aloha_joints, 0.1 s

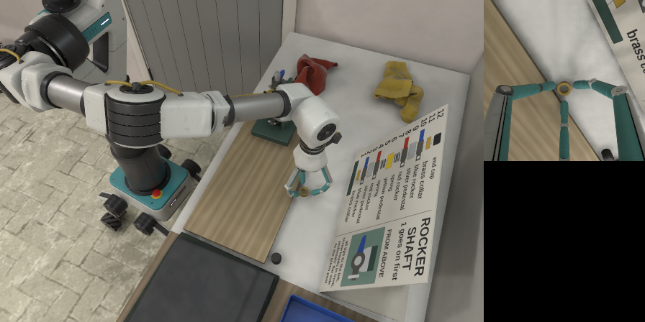R joints 109 4 -120 73 112 -68 114, 678 41 25, 0 0 -100, 60 -80 0, 36, tips 0 -25 199, 21 12 200, -21 12 199. Torso joints 281. Camera 843 -463 937, -33 45 -83, 85 53 -5
[1.899, 0.072, -2.090, 1.275, 1.963, -1.183, 1.995, 0.21, 0.000, -0.025, 0.199, 0.021, 0.012, 0.200, -0.021, 0.012, 0.199, 0.281]

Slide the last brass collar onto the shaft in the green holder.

[1.886, 0.063, -2.108, 1.267, 1.961, -1.161, 1.994, 0.21, 0.000, -0.024, 0.199, 0.021, 0.012, 0.200, -0.022, 0.012, 0.199, 0.280]
